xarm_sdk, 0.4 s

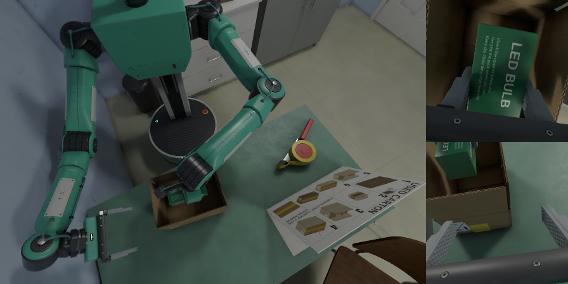R 771 -155 1002, -7 79 -61, 100 10 1, 110. L 690 33 981, 2 -26 -96, -100 -9 1, 57. Base. Camera 831 119 1658, -41 6 -91, 21 98 -3
right.set_servo_cartesian([771.2, -154.5, 1001.6, 179.2, -52.2, 96.1])
right.set_gripper_position(850)
left.set_servo_cartesian([690.4, 32.8, 980.9, 179.6, -15.3, -84.7])
left.set_gripper_position(440)
base.move(0.0, 0.0, 0.0)

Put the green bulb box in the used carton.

right.set_servo_cartesian([770.9, -154.6, 1001.8, 179.2, -52.1, 96.2])
left.set_servo_cartesian([688.6, 33.0, 896.8, 179.7, -15.3, -84.8])
left.set_gripper_position(417)
base.move(0.1, 0.2, 0.0)
